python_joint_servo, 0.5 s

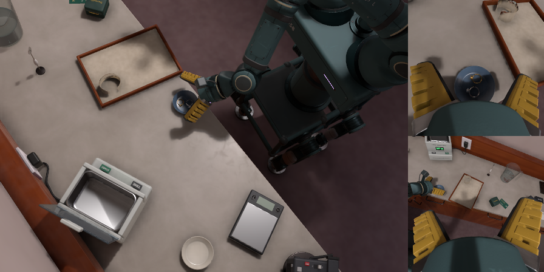R joints -2 -29 -9 127 -1 30 126, 407 -305 442, 79 16 -59, 42 -84 34, 87. L joints -61 76 -52 115 160 43 47, 595 -53 52, 73 -32 -60, -41 -91 0, 87. Torso joints 115. Camera 884 333 1170, -24 -22 -94, -87 49 11
right.servo_j([-0.029, -0.504, -0.162, 2.209, -0.018, 0.519, 2.196])
right.gripper.move(0.087)
left.servo_j([-1.066, 1.321, -0.910, 2.015, 2.790, 0.751, 0.826])
left.gripper.move(0.087)
torso.move(0.115)

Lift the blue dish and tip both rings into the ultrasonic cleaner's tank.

right.servo_j([-0.030, -0.505, -0.164, 2.211, -0.017, 0.517, 2.194])
left.servo_j([-1.059, 1.417, -0.889, 2.001, 2.866, 0.803, 0.820])
left.gripper.move(0.047)
torso.move(0.116)
